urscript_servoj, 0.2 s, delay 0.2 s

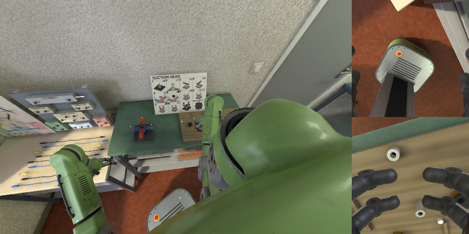R joints 44 -29 68 75 118 150 25, 330 -439 74, 1 0 -100, 65 76 1, 26, tips 18 -21 131, 18 21 131, -18 21 130, -18 -21 130. L joints -1 -30 74 68 123 144 -117, 435 190 70, 0 0 -100, 48 -88 0, 126, tips 18 74 147, 18 -74 147, -18 -74 147, -18 74 147. Torso joints 754. Base. Head -35 52. Camera 93 -44 744, 51 -36 -78, -57 -82 0
servoj([0.7747, -0.5064, 1.1857, 1.3091, 2.0674, 2.6234, 0.4294]) # right
rq_move(202) # right
set_thumb([0.018, -0.021, 0.131]) # right
set_index([0.018, 0.021, 0.131]) # right
set_middle([-0.018, 0.021, 0.130]) # right
set_ring([-0.018, -0.021, 0.130]) # right
servoj([-0.0195, -0.5321, 1.2863, 1.1783, 2.1517, 2.5082, -2.0416]) # left
rq_move(0) # left
set_thumb([0.018, 0.074, 0.147]) # left
set_index([0.018, -0.074, 0.147]) # left
set_middle([-0.018, -0.074, 0.147]) # left
set_ring([-0.018, 0.074, 0.147]) # left
set_torso([0.754])
set_base([0.000, 0.000, 0.0000])
set_head([-0.6097, 0.9012])

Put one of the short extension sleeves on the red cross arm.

servoj([0.8384, -0.5191, 1.1452, 1.3374, 2.1044, 2.5658, 0.3910]) # right
servoj([-0.0195, -0.5305, 1.2853, 1.1771, 2.1517, 2.5074, -2.0412]) # left
set_base([0.000, 0.000, 0.0001])
